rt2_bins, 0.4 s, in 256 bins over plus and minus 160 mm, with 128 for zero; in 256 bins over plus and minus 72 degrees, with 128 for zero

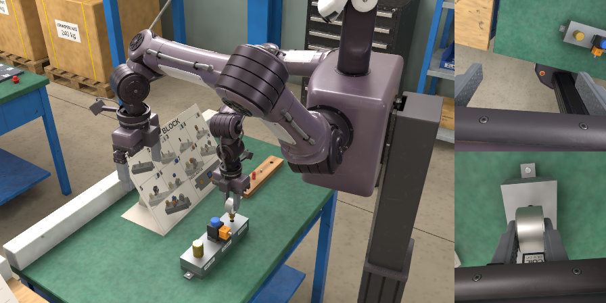R 376 -18 118, 0 0 -100, -99 17 0, 26. L 428 343 469, 0 0 -100, 0 -100 0, 110. Base. Camera -108 1040 1064, 36 -76 -54, -91 -41 -2

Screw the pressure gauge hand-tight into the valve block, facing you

0 128 128 120 128 128 128 216 128 128 128 128 128 128 0 128 128 128
